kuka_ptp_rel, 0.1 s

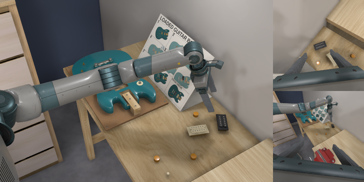R joints 75 37 -37 115 -79 86 -1, 552 -69 368, 14 73 -67, 98 -21 -3, 128. L joints 71 38 -39 57 -125 88 -12, 839 474 148, 41 -6 -91, -28 -96 -7, 103. Torso joints 695. Base. Camera 491 -440 1101, 2 72 -70, 100 -4 -1

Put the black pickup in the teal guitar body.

L: PTP_REL {A1 0.31, A2 -1.96, A3 -0.12, A4 -4.50, A5 -0.50, A6 -3.09, A7 0.03}
